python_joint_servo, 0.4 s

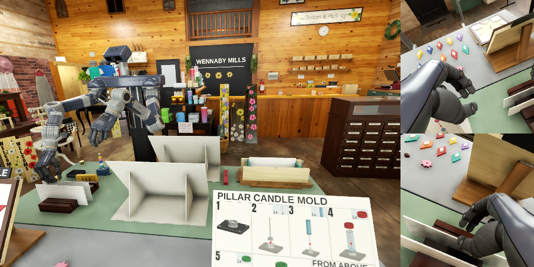R joints 18 80 -100 51 76 -36 48, 701 -53 1003, 0 34 -94, 100 0 0, 13, tips 15 33 125, 24 61 125, 6 61 125, -10 40 66, -21 39 59. L joints 21 64 -28 70 39 -87 22, 661 166 1173, -1 -34 -94, -100 0 1, 13, tips 15 -33 125, 24 -61 125, 6 -61 126, -10 -40 66, -22 -39 60. Torso joints 698. Base. Camera 1370 741 1446, -94 -14 -30, -14 99 -3
right.servo_j([0.312, 1.388, -1.740, 0.897, 1.326, -0.621, 0.842])
right.gripper.move(0.013)
right.move_thumb(0.015, 0.033, 0.125)
right.move_index(0.024, 0.061, 0.125)
right.move_middle(0.006, 0.061, 0.125)
right.move_ring(-0.010, 0.040, 0.066)
right.move_little(-0.021, 0.039, 0.059)
left.servo_j([0.359, 1.121, -0.484, 1.225, 0.686, -1.510, 0.379])
left.gripper.move(0.013)
left.move_thumb(0.015, -0.033, 0.125)
left.move_index(0.024, -0.061, 0.125)
left.move_middle(0.006, -0.061, 0.126)
left.move_ring(-0.010, -0.040, 0.066)
left.move_little(-0.022, -0.039, 0.060)
torso.move(0.698)
base.move(0.000, 0.000, 0.000)

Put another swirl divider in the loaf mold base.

right.servo_j([0.309, 1.373, -1.740, 0.885, 1.320, -0.610, 0.835])
right.move_index(0.023, 0.061, 0.125)
right.move_middle(0.006, 0.060, 0.126)
right.move_ring(-0.010, 0.041, 0.066)
left.move_index(0.024, -0.061, 0.126)
left.move_ring(-0.010, -0.040, 0.065)
left.move_little(-0.021, -0.039, 0.059)
